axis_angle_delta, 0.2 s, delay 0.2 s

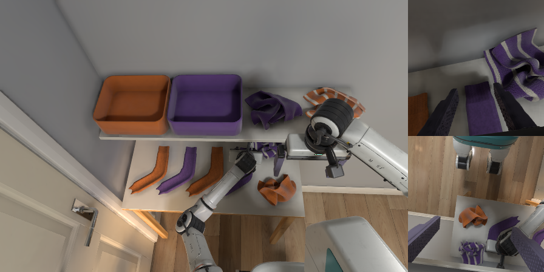R 372 13 1205, 0 0 -100, 0 100 0, 128. L 646 146 806, 62 -4 -79, -6 -100 0, 64. Base. Camera 56 202 1923, 51 11 -86, 6 -99 -8

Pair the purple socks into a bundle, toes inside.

left position: 0.0 0.0 -1.4; rotation: -0.56 -0.83 0.05 0.1; gripper: 6.1
base: 0.0 0.0 0.0
